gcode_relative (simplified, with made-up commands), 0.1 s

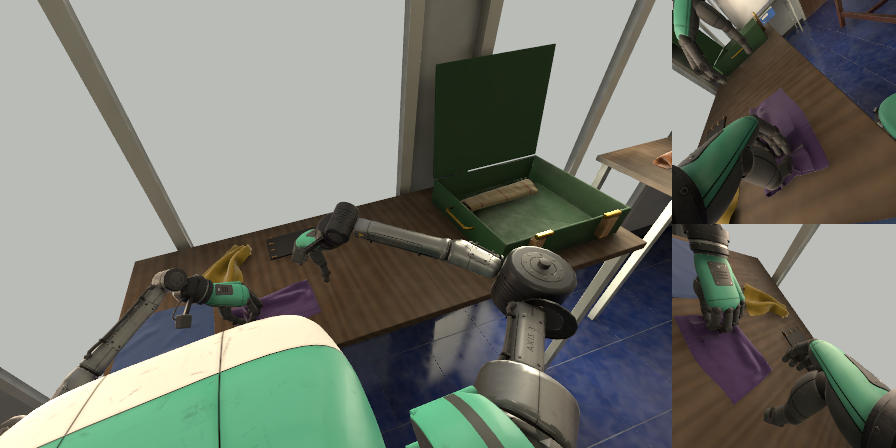R 569 -147 121, 1 0 -100, 89 46 1, 76, tips 15 1 125, 21 92 125, 4 92 125, -12 92 122, -28 94 108. L 561 52 14, -1 -2 -100, -5 100 -2, 6, tips 17 -41 119, 21 -58 122, 4 -66 123, -13 -65 122, -27 -67 109. Base. Camera 27 -83 700, 75 -19 -63, -30 -95 -8

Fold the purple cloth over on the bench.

T1 G91 G1 X0.0 Y0.0 Z0.0 A0.0 B0.0 C0.0 S75.2
T2 G91 G1 X0.0 Y0.0 Z0.0 A0.0 B0.0 C0.0 S13.5
T2 M100 (thumb) -0.3 2.4 0.8
T2 M100 (index) 0.0 -1.2 1.5
T2 M100 (middle) 0.0 0.3 1.1
T2 M100 (little) 0.0 1.0 0.0
